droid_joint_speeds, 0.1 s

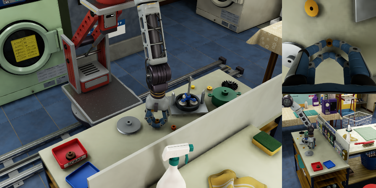R joints 15 78 73 0 29 -60, 799 -161 15, 0 0 -100, 70 71 0, 14, tips 18 -13 147, 18 16 146, -18 6 143, -18 -5 143. Torso joints 565. Base. Camera 1548 -766 911, -65 45 -61, 57 82 0

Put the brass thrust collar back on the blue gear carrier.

[0.00, -0.13, 0.11, 0.00, 0.02, 0.00, 1.00, 0.000, 0.000, 0.000, 0.000, 0.000, 0.000, 0.000, 0.000, 0.000, 0.000, 0.000, 0.000, 0.000, 0.000, 0.000, 0.00]
